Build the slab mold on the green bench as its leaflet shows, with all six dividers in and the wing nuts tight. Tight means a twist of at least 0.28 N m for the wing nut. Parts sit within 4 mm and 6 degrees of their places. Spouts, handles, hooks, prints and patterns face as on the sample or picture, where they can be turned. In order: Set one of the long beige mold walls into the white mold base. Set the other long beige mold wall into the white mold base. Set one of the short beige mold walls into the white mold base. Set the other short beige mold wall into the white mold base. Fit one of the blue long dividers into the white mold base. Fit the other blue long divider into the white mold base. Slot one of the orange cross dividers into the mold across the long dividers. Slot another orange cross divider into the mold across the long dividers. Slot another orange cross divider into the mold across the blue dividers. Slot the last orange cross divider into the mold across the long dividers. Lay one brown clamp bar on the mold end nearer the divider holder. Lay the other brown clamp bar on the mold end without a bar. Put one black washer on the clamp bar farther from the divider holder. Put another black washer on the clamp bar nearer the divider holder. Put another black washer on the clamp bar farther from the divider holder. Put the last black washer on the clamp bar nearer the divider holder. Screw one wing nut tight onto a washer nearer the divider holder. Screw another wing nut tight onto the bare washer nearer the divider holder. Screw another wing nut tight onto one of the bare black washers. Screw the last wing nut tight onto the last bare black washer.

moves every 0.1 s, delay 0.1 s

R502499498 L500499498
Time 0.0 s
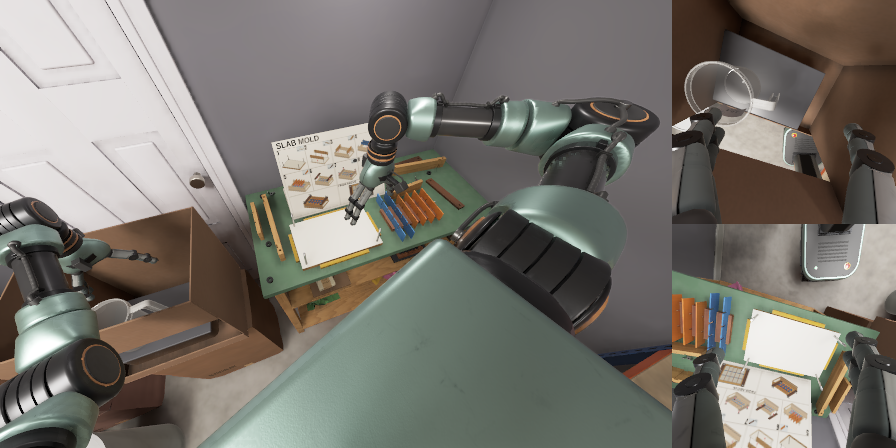C553 R524610347500600500422500437126t500425646i512574647m488574647e601549326 L359637308500600500578500563126t500575645i512426647m488426647e408593247

R502496498 L500497498
R501490498e500491500 L500490498e499489501
R501482498e500483500 L500482499e499481501
R502475498e500477500 L500474499e499476501
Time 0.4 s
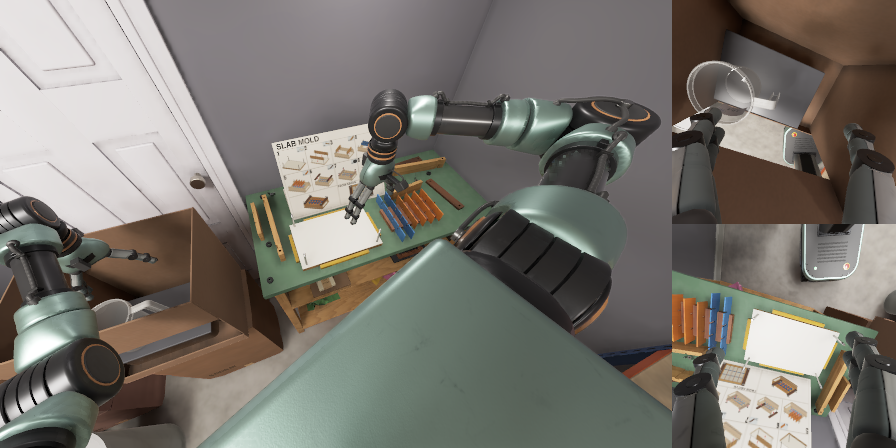C553 R524610347500600500422499437126t500425646i512574647m488574647e601550325 L359637308500600500578500563126t500575645i512426647m488426647e408594247

R502474497e500478500 L501475498e499477501
R502475497e500478500 L501475498e499477501
R502478498e500480500 L500479498e499478501
R502480498e500480500 L500480498e499478501
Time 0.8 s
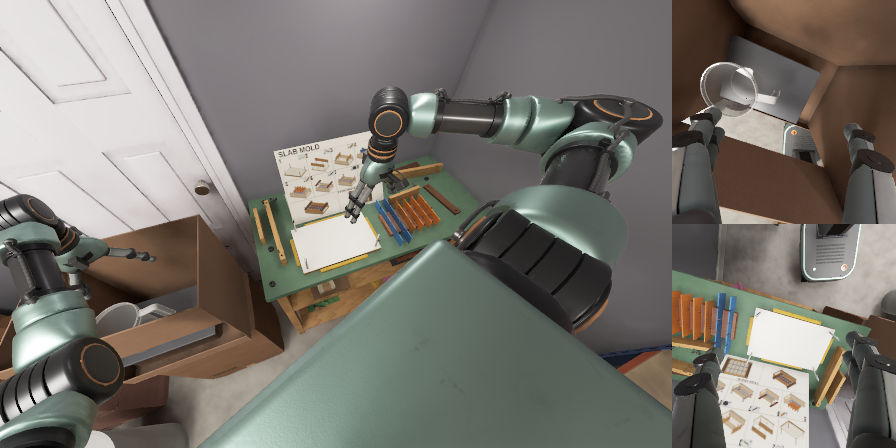C553 R524609347500600499422500437126t500425646i512574647m488574647e600549326 L359635308500600500578500563126t500575645i512426647m488426647e408593247

R501480498e500480500 L500480498e499478500
R501479498e500480500 L500479498e499477501
R502481498e500481500 L500482498e500478500
R502488498e500486500 L500489498e500483500
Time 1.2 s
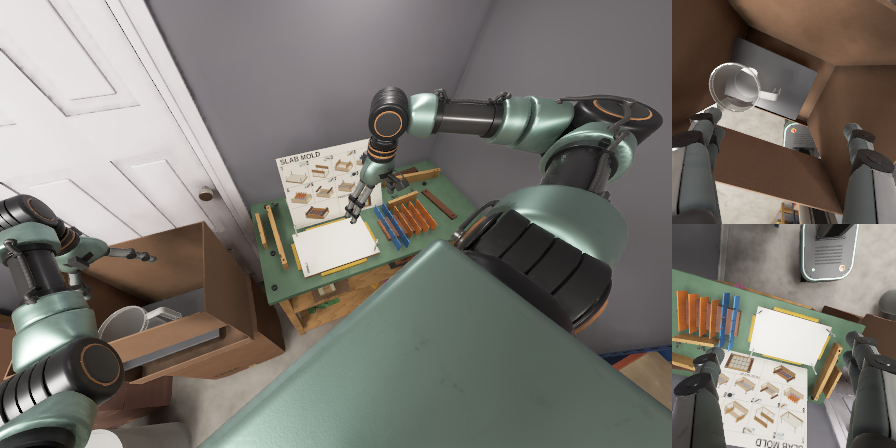C553 R524609347500600500422500437126t500425646i512574647m488574647e601549325 L359636308500600500578500563126t500575645i512426647m488426647e408593247

hold
hold
hold
hold
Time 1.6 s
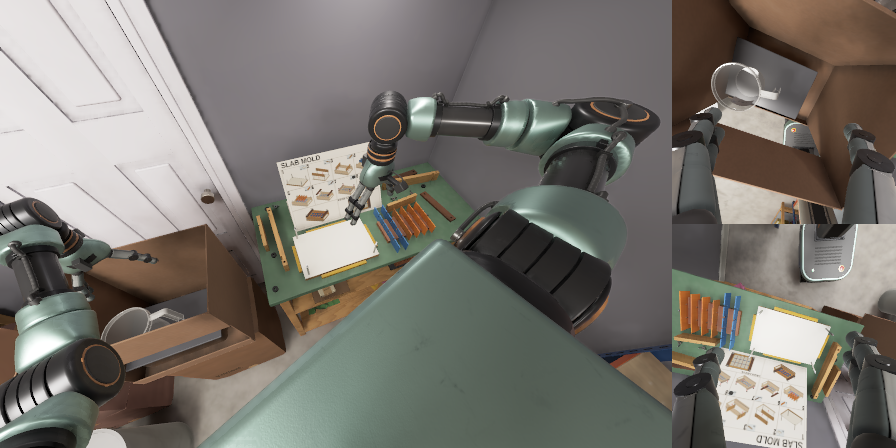C553 R524610347500600499422499437126t500425646i512574647m488574647e600549326 L359638308500600500578500563126t500575645i512426647m488426647e408593247

R501499499501501500500t500501500i500499500m500499500
R500501506501506502500t500509500i500491500m500491500
R498504516502512505500t500512500i500488500m500488500e499494501
R496507528504520507500t500511500i500489500m500489500e499489501 Le499497501
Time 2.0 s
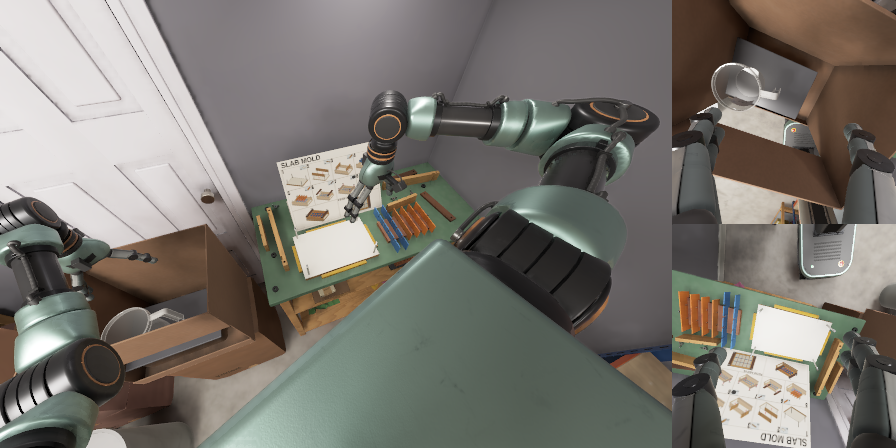C553 R523611349498600500419499441121t500430646i512568647m488568647e601549326 L359637308500600500578500563126t500575645i512426647m488426647e408593247

R496510537505527509500t500508499i500490499m500490499e501503499
R497513541505530510500t500507500i500489500m500489500e502526498
R500513540504530511500t500506500i500489500m500489500e501539497 Le499497501
R503516539504530510500t500506500i500488500m500488500
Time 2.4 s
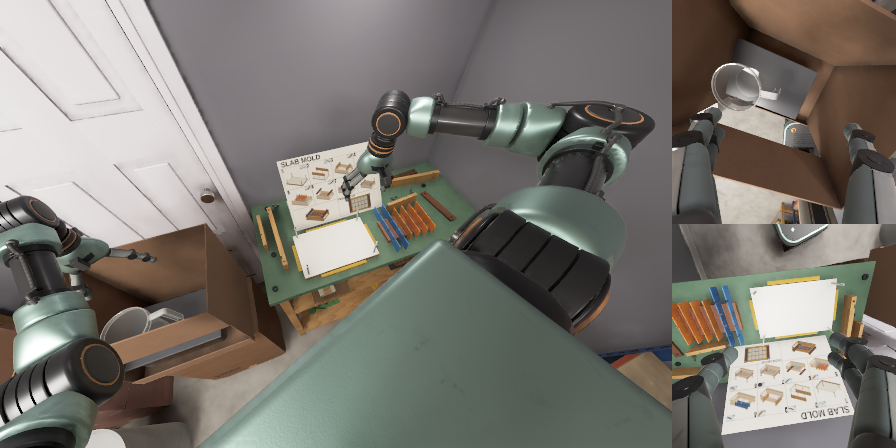C553 R521615365487599509404490475096t500441646i512555647m488555647e601550326 L359636308500600500578500563126t500575645i512426647m488426647e408592247

R506518537503531509500t500507500i500489500m500489500
R509523534502531509500t500508500i500489500m500489500
R510524533502531508500t500508500i500488500m500488500
R513527532502532508500t500508500i500488500m500488500
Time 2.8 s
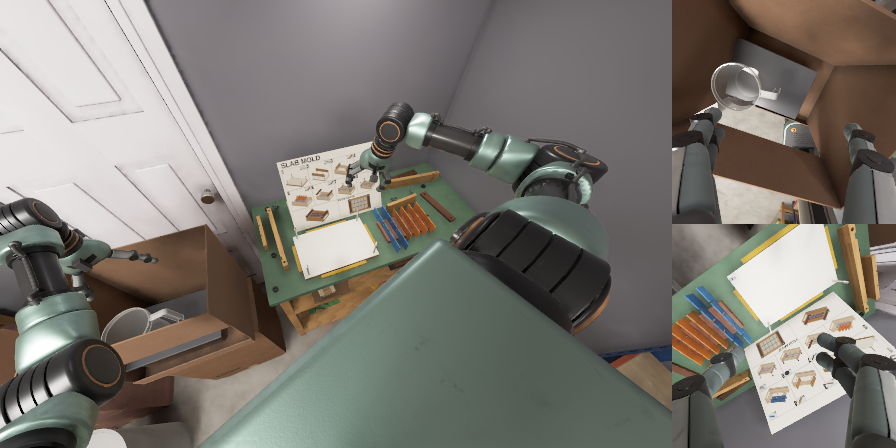C553 R523625381480596519404477518075t500449646i512542647m488542647e599568324 L359638308500600500578500563126t500575645i512426647m488426647e408593247

R514530529501531508500t500509500i500488500m500488500
R516534526500532507500t500509500i500488500m500488500
R517537522499532507500t500510500i500495500m500495500
R518540518499532506500t500512500i500494500m500494500
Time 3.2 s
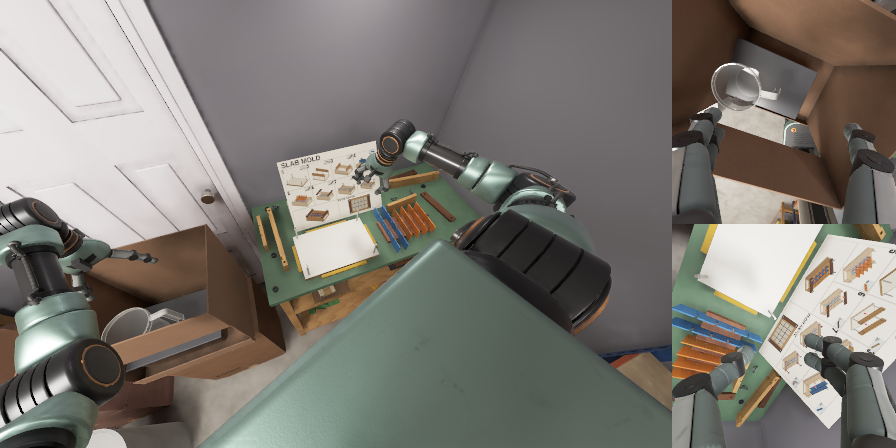C553 R529638394481594528425468557051t500460646i512528647m488528647e596581320 L358638308500600500578500563126t500575645i512426647m488426647e408593247

R520543514499531505500t500512500
R519544509499529504500t500502500i500498500m500498500
R518544505498527504500t500509498i500492498m500492498
R513535501498521503500t500504500i500499500m500499500
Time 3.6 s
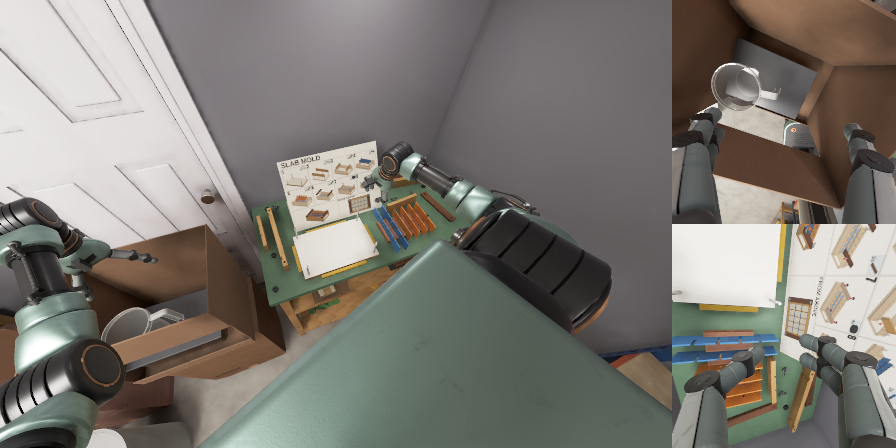C553 R537657400487594532458466584038t500469646i512524647m488524647e591594316 L359638308500600500578500563126t500575645i512426647m488426647e408593247

R509523499499515502500t500509498i500494499m500494499
R504510499t500501501i500503501m500503501
hold
hold
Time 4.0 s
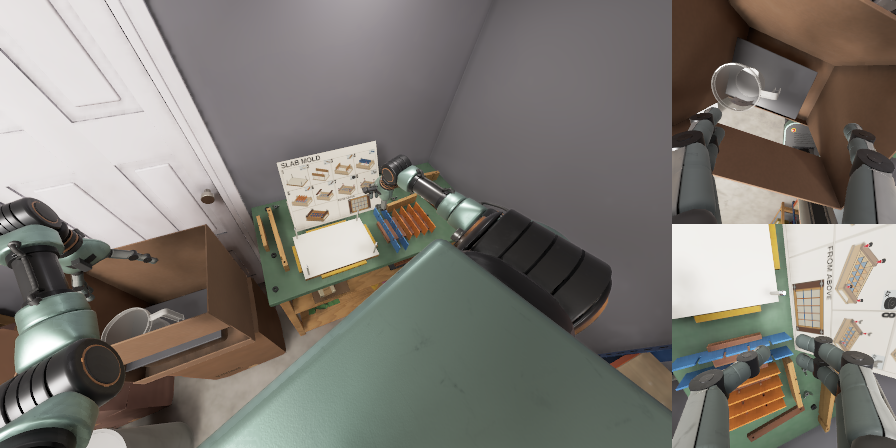C553 R540666400490594532475466591028t500476645i512521646m488521646e587600313 L359638308500600500578500563126t500575645i512426647m488426647e408593247

R500498498i500502500m500502500
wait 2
R500497498
R500497497500501500500
R501497497
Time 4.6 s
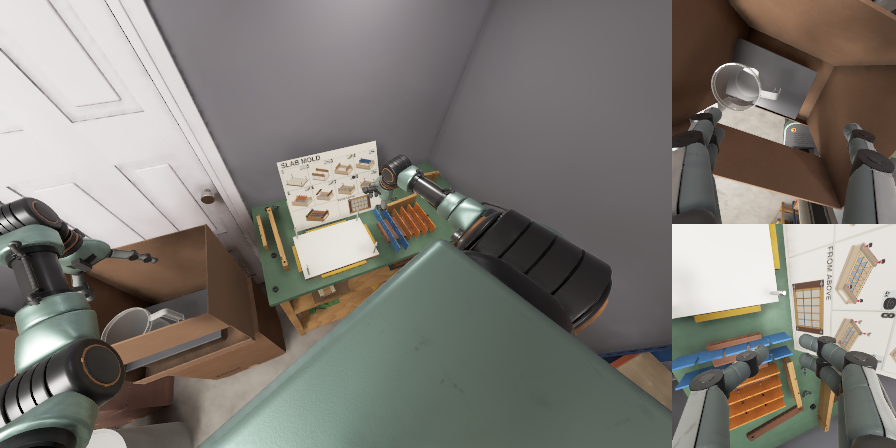C553 R540666400491594533474466590033t500474646i512524647m488524647e587600313 L359638308500600500578500563126t500575645i512426647m488426647e408593247

hold
hold
hold
B501497500
B503487500
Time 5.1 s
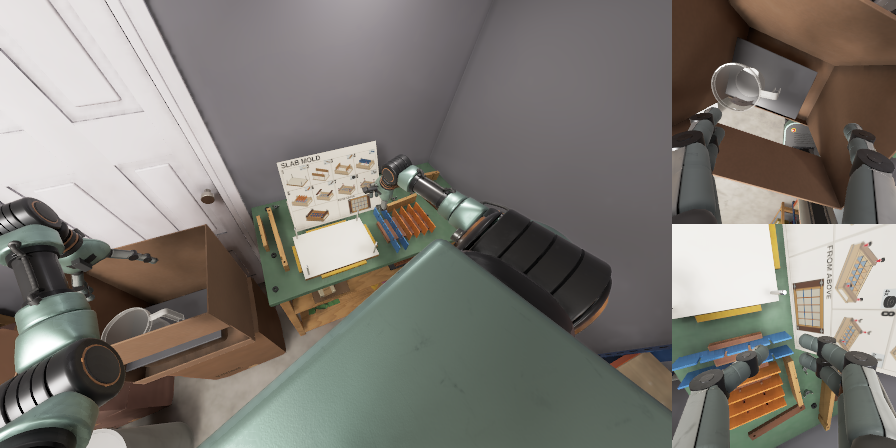C553 R541665400491594533475466591033t500474646i512524647m488524647e588600313 L359638308500600500578500563126t500575645i512426647m488426647e408593247

R500499499 B505473500
B508458499
B511448499
B512440498
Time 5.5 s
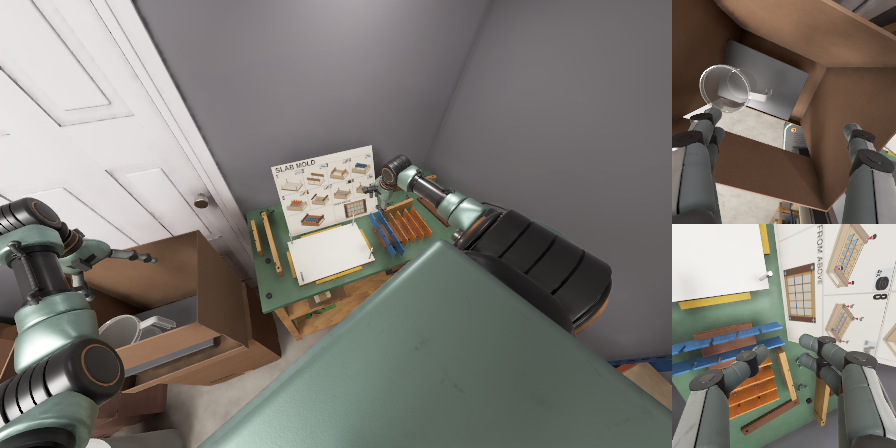C553 R541664401491594533475466591033t500474646i512524647m488524647e588600314 L359638309501600500578499563126t500575645i512426647m488426647e408593247

B512440499
B511444499
B510453499
B507465499
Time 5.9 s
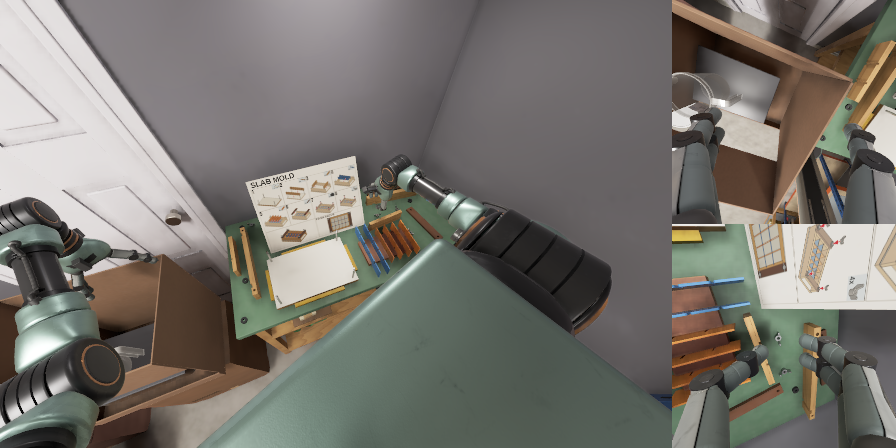C553 R540666399490594532475467591033t500474646i512524647m488524647e584600310 L358637307500600499578501563126t500575645i512426647m488426647e405592243

B504480500
B501491500
B500487499
B499472499
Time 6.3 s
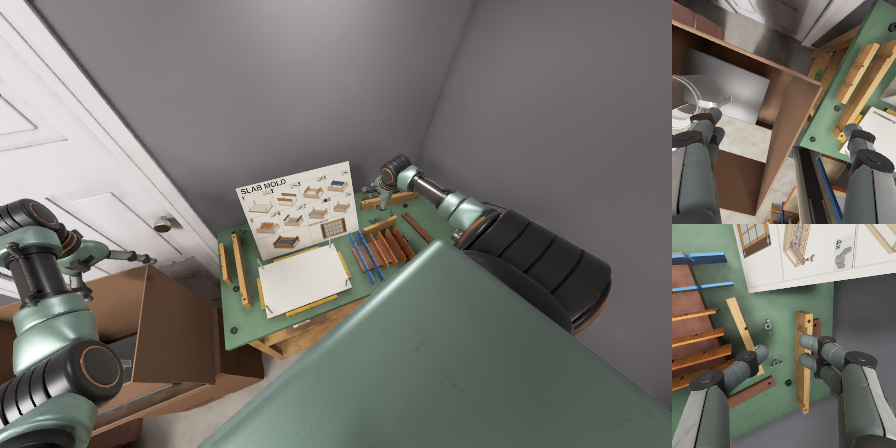C553 R540665399491594532475466591033t500474646i512524647m488524647e587600312 L358638307500600500578500563126t500575645i512426647m488426647e407593245

R503500501500500500500 B499456500
B500445499
B500439499
B500439498
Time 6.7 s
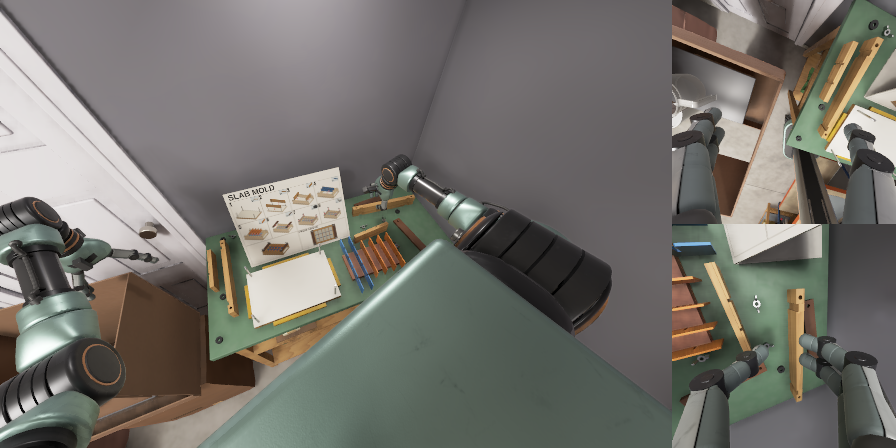C553 R541665401491594533475466591033t500474646i512524647m488524647e586600313 L359638309500600500578500563126t500575645i512426647m488426647e407593246

B499445499
B500456499
R495494493 B500472500
B500488500
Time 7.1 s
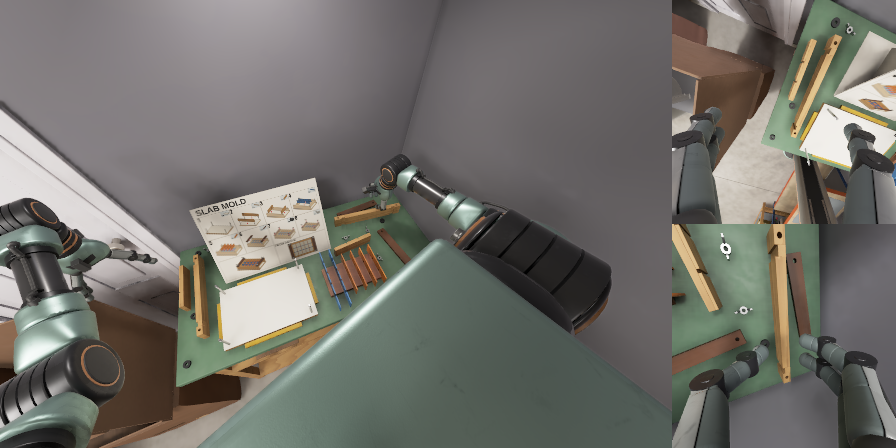C553 R539666399491594532475466591033t500474646i512524647m488524647e584600311 L357637307500600499578501563126t500575645i512426647m488426647e404593244

hold
hold
hold
hold
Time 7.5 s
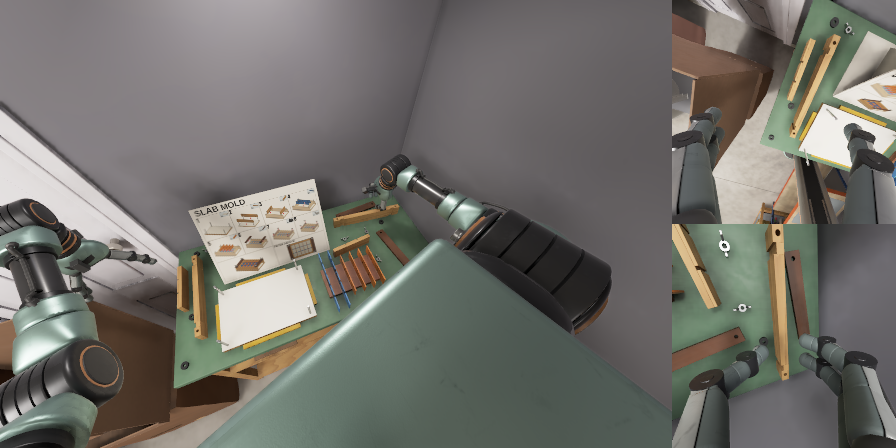C553 R540665400491594533475466591033t500474646i512524647m488524647e588600314 L358638308500600500578500563126t500575645i512426647m488426647e408593247

hold
hold
hold
hold
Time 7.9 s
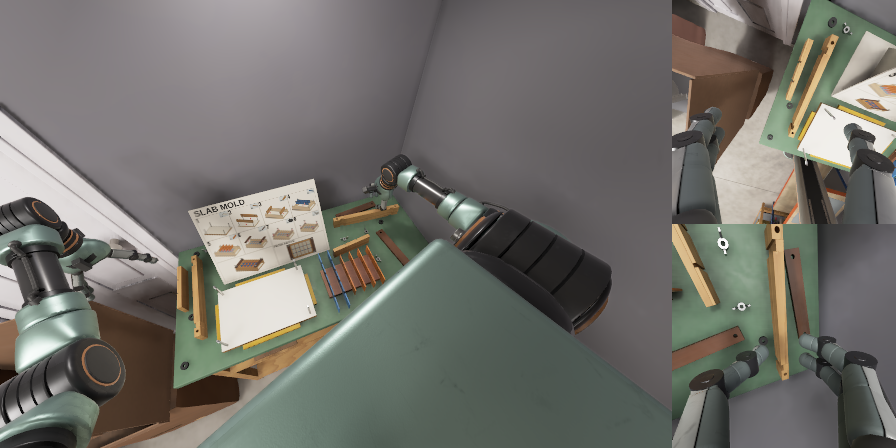C553 R540666400491594532475466591033t500474646i512524647m488524647e587600313 L358637308500600500578500563126t500575645i512426647m488426647e407593246

hold
hold
R499506503499500500500
R497514508497500499500
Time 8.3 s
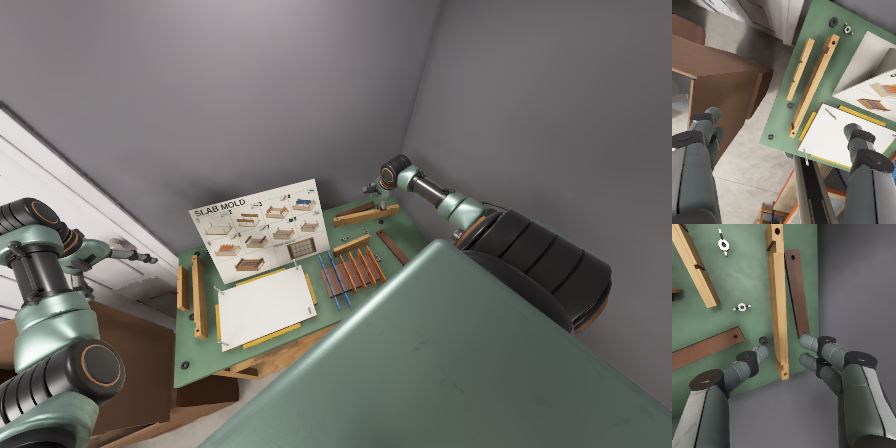C553 R541665400491594533475466591033t500474646i512524647m488524647e588600314 L359638308500600500578500563126t500575645i512426647m488426647e408593247

R493524513495500498500
R490530516494500498500
R489532516493500498500
R490529514494499498500
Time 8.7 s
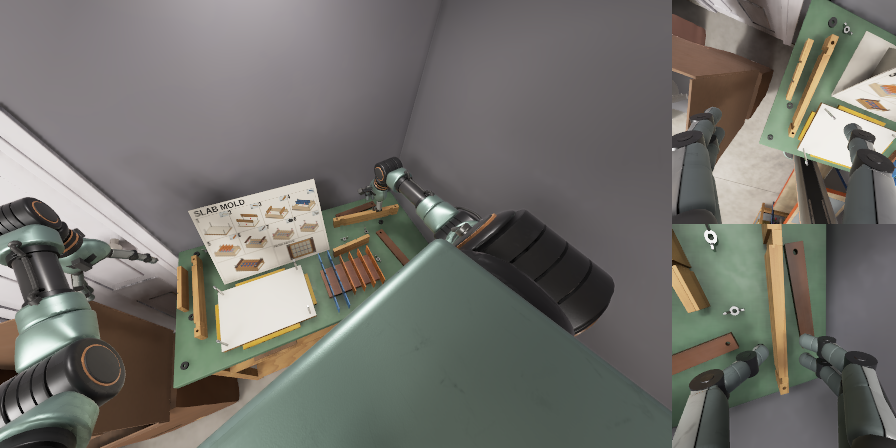C553 R537677406493597525474474593033t500474646i512524647m488524647e573607317 L358638308500600500578500563126t500575645i512426647m488426647e408593247

R494521508497499498500
R498515502499500499500
R501507499
R501501498500500500500
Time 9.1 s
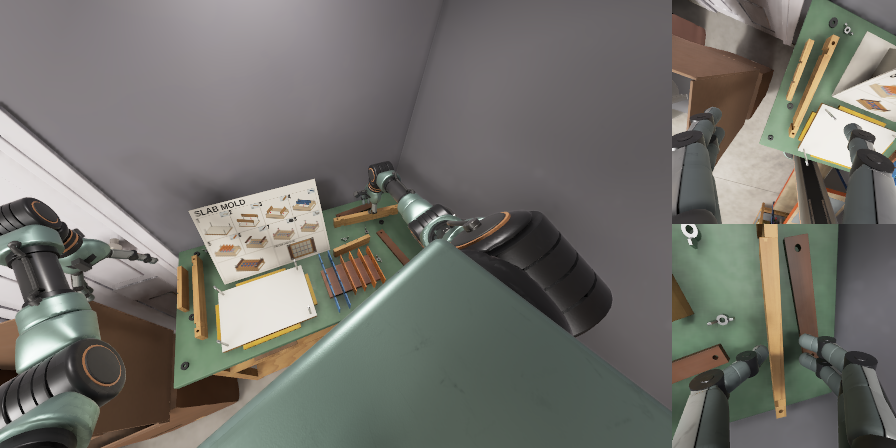C553 R536685409495598520473479594033t500474646i512524647m488524647e559607322 L359638308500600500578500563126t500575645i512426647m488426647e409593246

hold
L500499499
R499499499
R499505497
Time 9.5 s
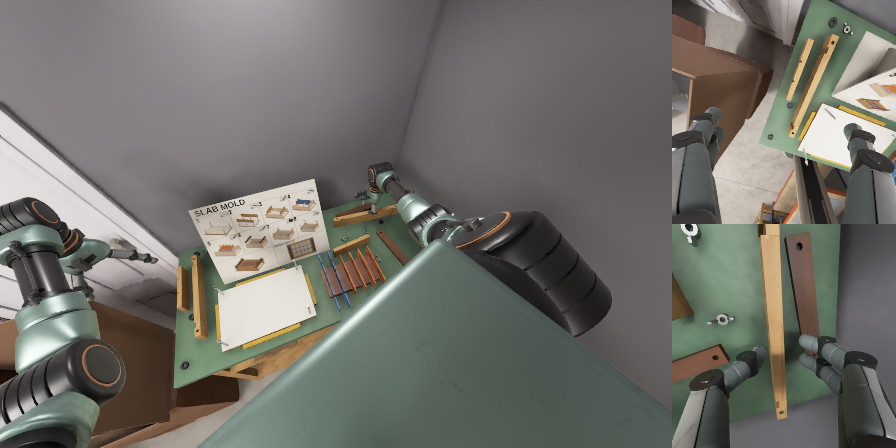C553 R535686409495598520473480594033t500474646i512524647m488524647e558607323 L359637308500600500578500563126t500575645i512426647m488426647e408593247

R499511496501501500500
R499516496
R499517497
R500514498
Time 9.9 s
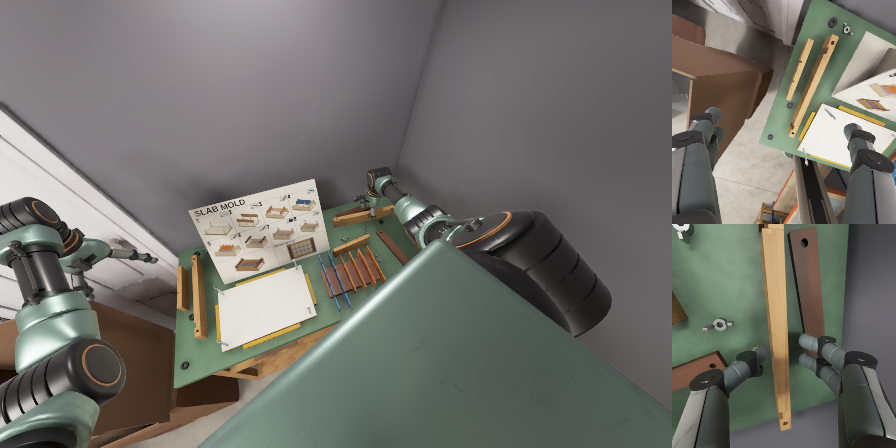C553 R535691409495598520474479594033t500474646i512524647m488524647e556608323 L359637308500600500578500563126t500575645i512426647m488426647e408593247

R500511498
hold
hold
hold
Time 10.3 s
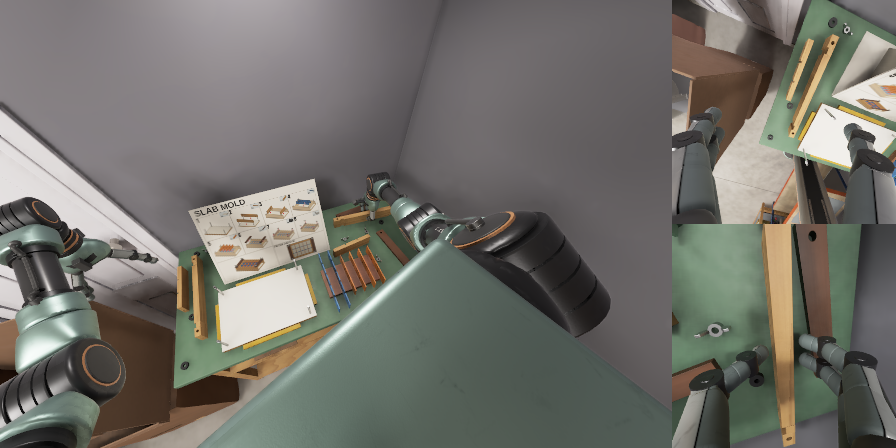C553 R535695409495598520474479594033t500474646i512524647m488524647e553607324 L359638308500600500578500563126t500575645i512426647m488426647e408593247

R501498498
hold
hold
Rt500510500i500491500m500491500
Rt500504499i500498500m500498500
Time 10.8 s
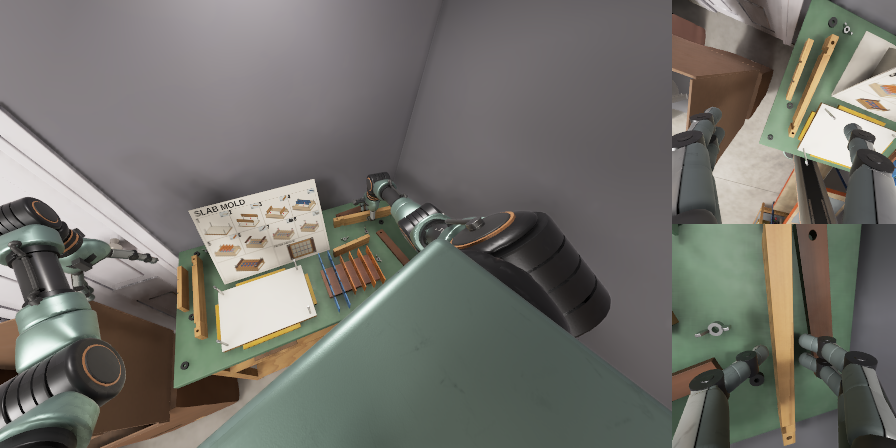C553 R535695409495598520474479594033t500474646i512524647m488524647e553607324 L359638308500600500578500563126t500575645i512426647m488426647e408593247

Rt500511497i500492498m500492498
Rt500506500i500494500m500494500
Rt500504500i500495500m500495500
Rt500499500i500501500m500501500
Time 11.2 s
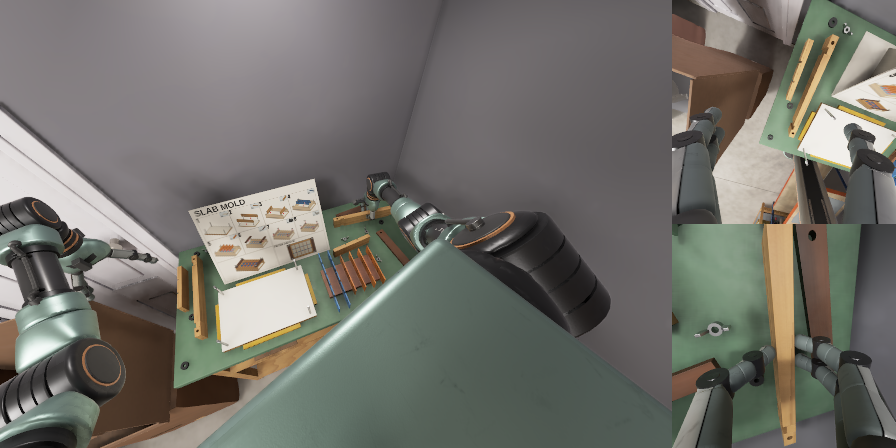C553 R535695409495598520474479594017t500483645i512517646m488517646e553607324 L359637308500600500578500563126t500575645i512426647m488426647e408593247

Rt500508496i500494497m500494497
Rt500517492i500488495m500488495
Rt500520490i500484494m500484494
Rt500519491m500485494
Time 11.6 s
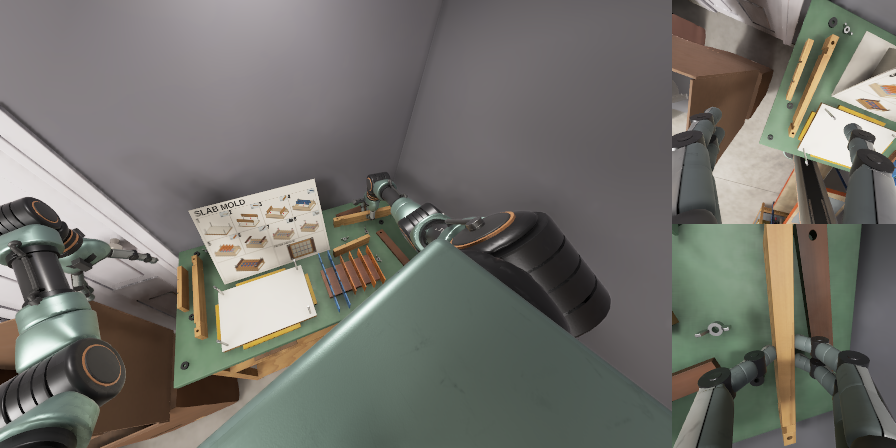C553 R535695409495598520474479594015t500485644i512516646m488516646e553607324 L359638308500600500578500563126t500575645i512426647m488426647e408593247

Rt500519491i500484494m500484494
Rm500485494
Ri500485494
hold
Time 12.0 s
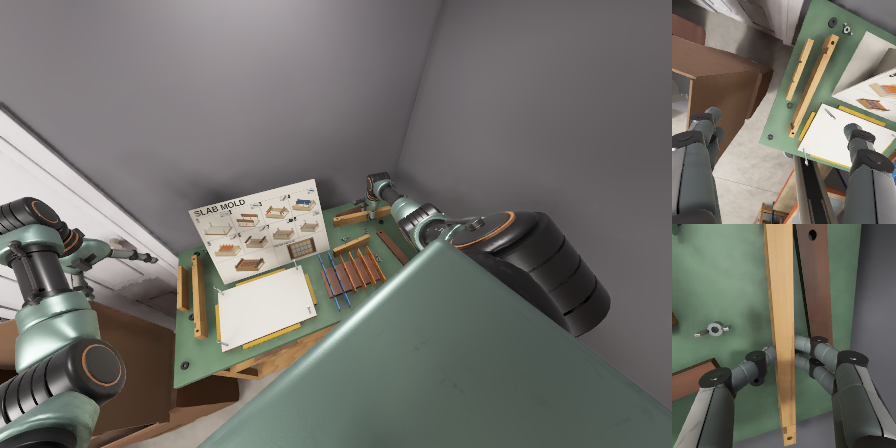C553 R535695409495598520474479594013t500485644i512516646m488516646e553607324 L359637308500600500578500563126t500575645i512426647m488426647e408593247

hold
R500486497500499500500
R500473495500495500500
R501464488500484500500
R501464480500474500500
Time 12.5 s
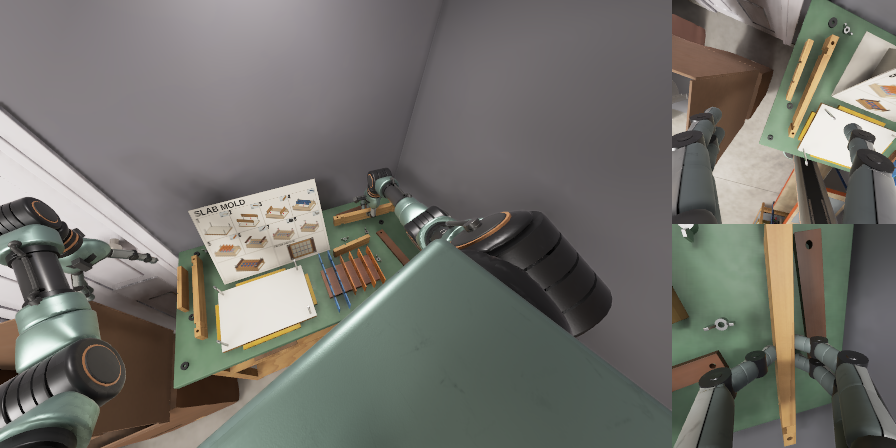C553 R535689408494598520469479593013t500485644i512516646m488516646e557608322 L359638308500600500578500563126t500575645i512426647m488426647e408593246

R501469474500467500500
R500476474499466500500
R500480475499466500500
R500480476500466500500
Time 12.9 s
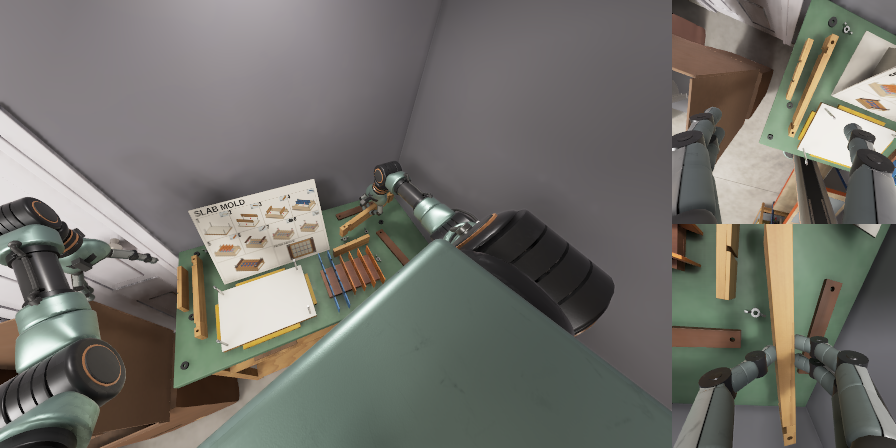C553 R535678398486598515432479570013t500485644i512516646m488516646e572608317 L359637308500600500578500563126t500575645i512426647m488426647e408593247

R500480475500466500500
R500481475499466500500
R501482474499465499500
R501484474500466500500
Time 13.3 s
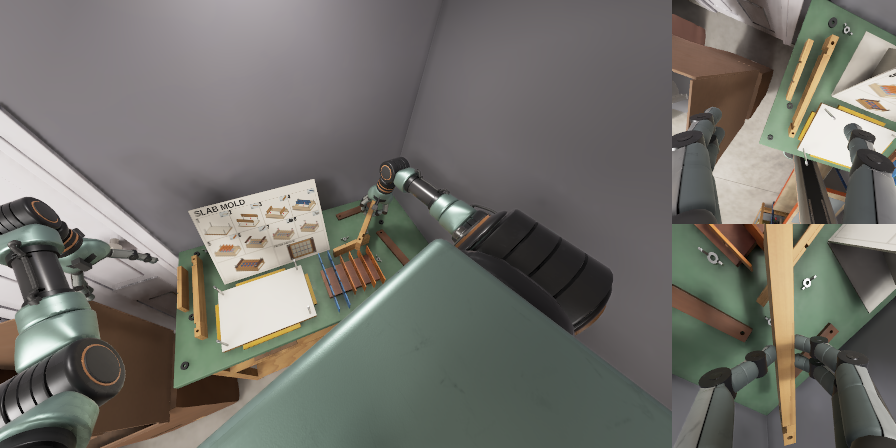C553 R535671388481598507407480530013t500485644i512516646m488516646e582603314 L359637308500600500578500563126t500575645i512426647m488426647e408593247

R501485473500466500500
R501487473500466500500
R502489473500466500500
R502490473500466500500
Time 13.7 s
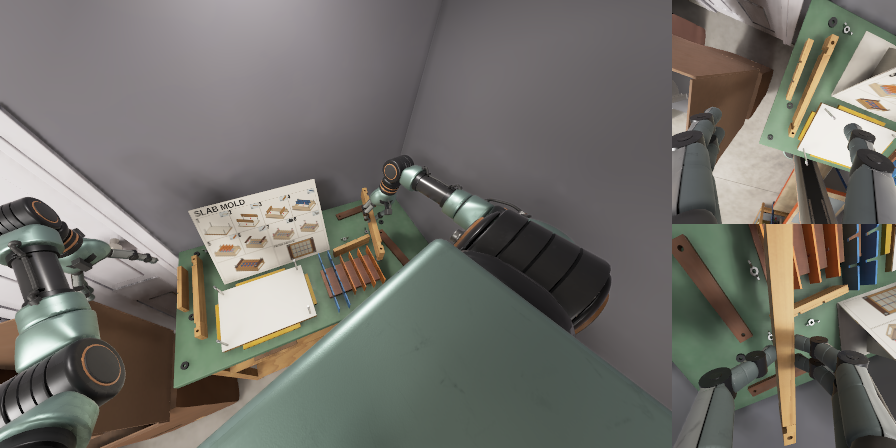C553 R535666378480598498403480483013t500485644i512516646m488516646e590598313 L359637308500600500578500563126t500575645i512426647m488426647e408593247

R502492471500465500500
R502494470500466499500
R503495469500466499500
R503496469500466500500
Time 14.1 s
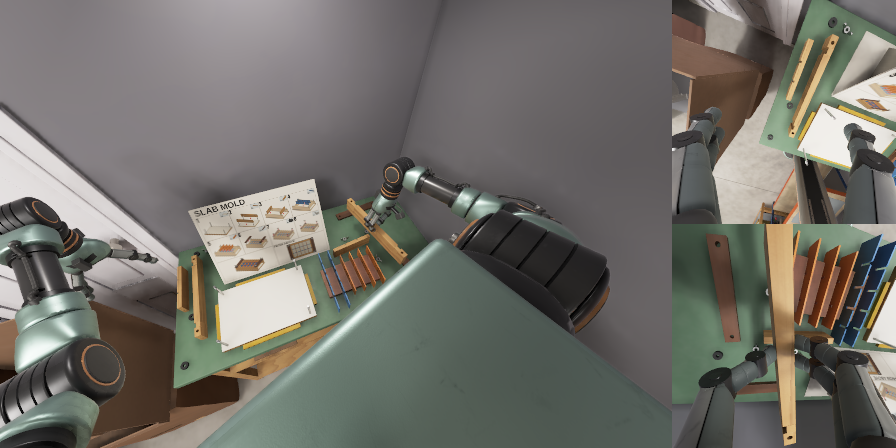C553 R536663366484598489423481439013t500485644i512516646m488516646e595593312 L359637308500600500578500563126t500575645i512426647m488426647e408593247

R504497469500466500500
R504498470500467500500
R504498470500467500500
R503498469500466500500
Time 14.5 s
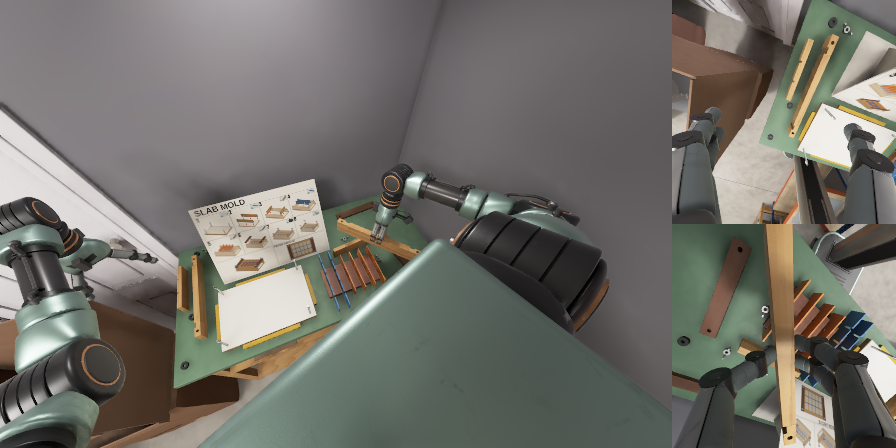C553 R538663354491598483460481410013t500485644i512516646m488516646e599589311 L359637308500600500578500563126t500575645i512426647m488426647e408593247

R503498469500466499500
R503498469500467499500
R503499469500468500500
R503500471500470500500
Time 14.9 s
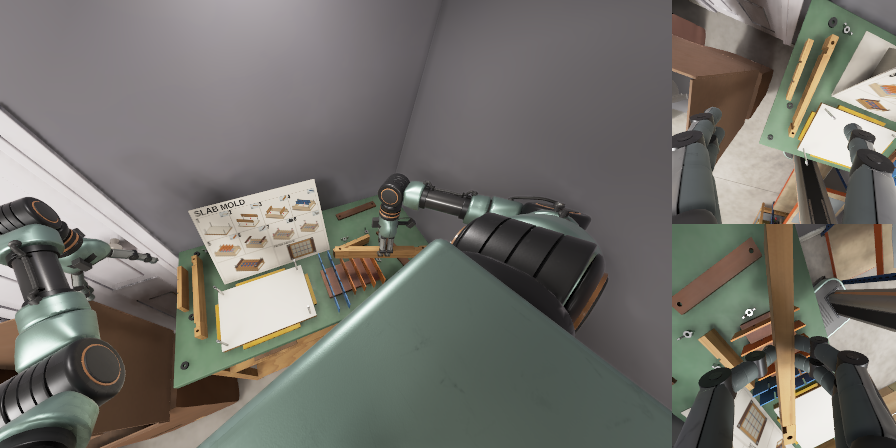C553 R539663342501598482506482402013t500485644i512516646m488516646e602587308 L359637308500600500578500563126t500575645i512426647m488426647e408592247

R503504478500477500500
R501508486499486500500
R501506492499493500500
R500502497
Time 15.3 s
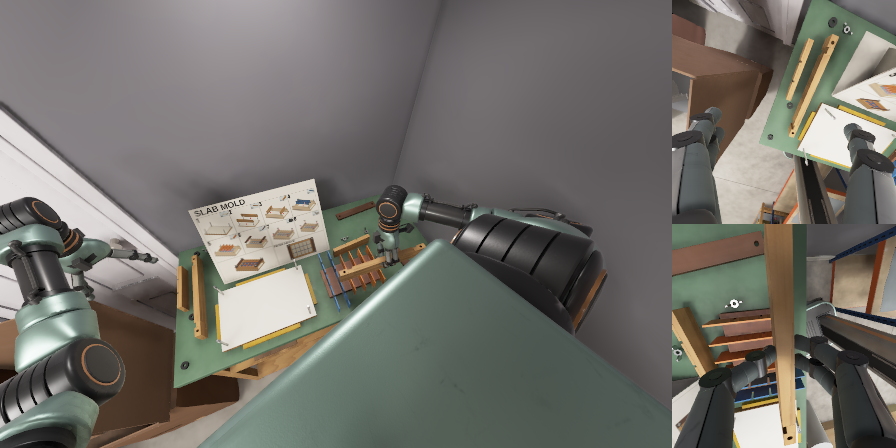C553 R540666335506598482534481408013t500485644i512516646m488516646e603590304 L359637308500600500578500563126t500575645i512426647m488426647e408592247

hold
hold
hold
R500498498 B501505500
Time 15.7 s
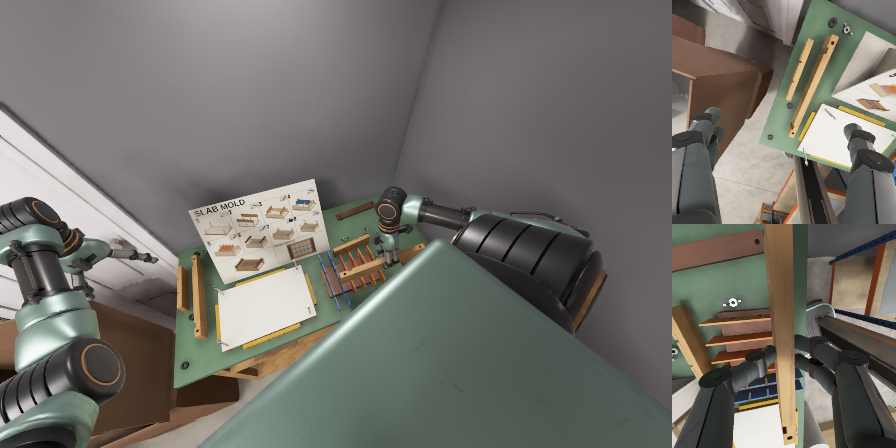C553 R540666334506598482535481408013t500485644i512516646m488516646e602592303 L359637308500600500578500563126t500575645i512426647m488426647e408592247

B503513500
B506523500
B508532500
B510541501
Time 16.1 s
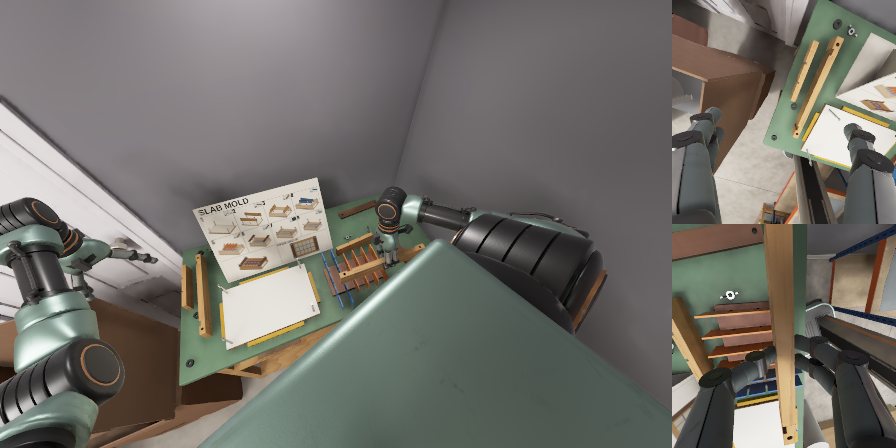C553 R539666334506598482535481408013t500485644i512516646m488516646e601592303 L357637308499600499578501563126t500575645i512426647m488426647e407592247

B512550501
B514556501
B515560500
B516565500
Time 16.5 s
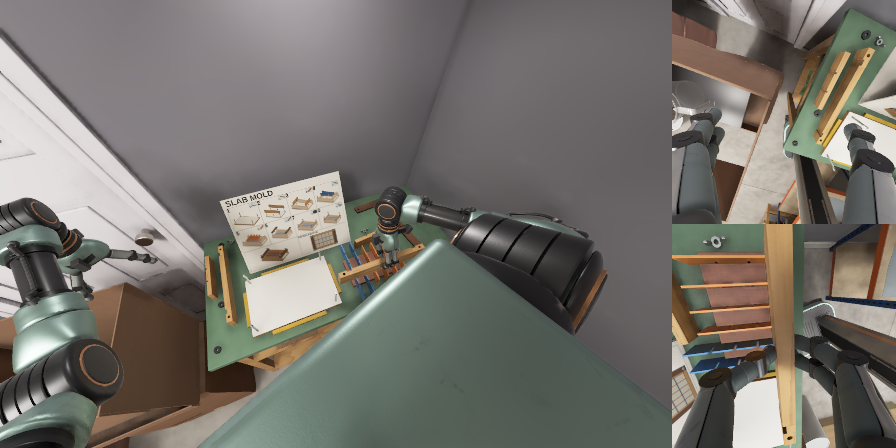C553 R539666334506598482535481408013t500485644i512516646m488516646e605593304 L358638308500600500578500563126t500575645i512426647m488426647e410592248

B517568501
B518570501
B518569501
B517571501
